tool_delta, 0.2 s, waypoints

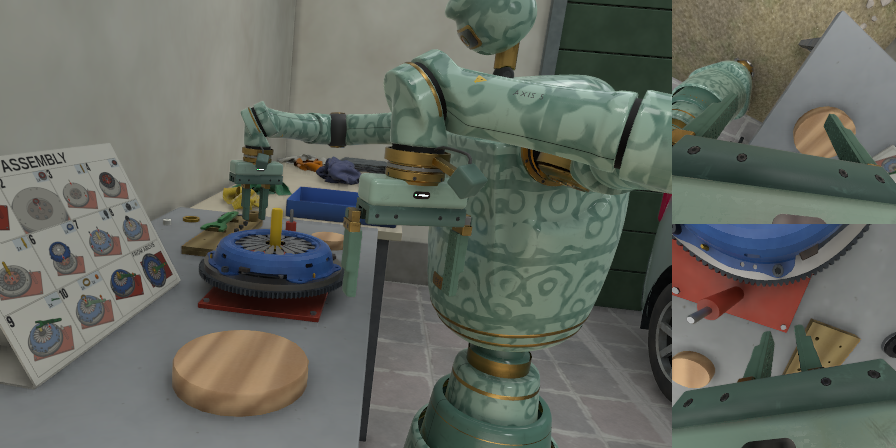R -164 273 1194, 0 100 -1, -88 -1 -47, 28. L 91 196 571, 0 100 -1, -97 -1 -25, 110. Base. Camera 386, 2 23 97, 100 -9 0

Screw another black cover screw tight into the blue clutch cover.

R469496503500500482500 L500500500 B500500500
